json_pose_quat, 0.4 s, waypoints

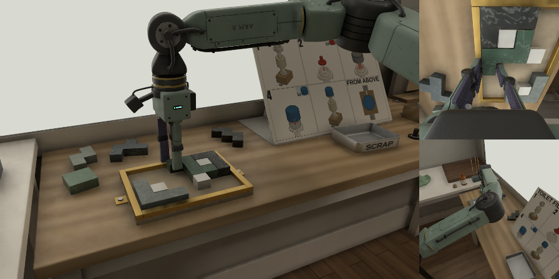R 673 337 40, 0 0 -100, -100 -6 0, 31. Base. Camera 94 480 344, 85 -33 -41, -36 -93 0
{"arm": {"position": [0.673, 0.337, 0.040], "rotation": [0.001, -0.726, 0.687, 0.000], "gripper": 0.031}, "base": [0.000, 0.000, 0.000]}

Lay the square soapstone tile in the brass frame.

{"arm": {"position": [0.673, 0.337, 0.044], "rotation": [-0.001, -0.726, 0.687, -0.001], "gripper": 0.042}}
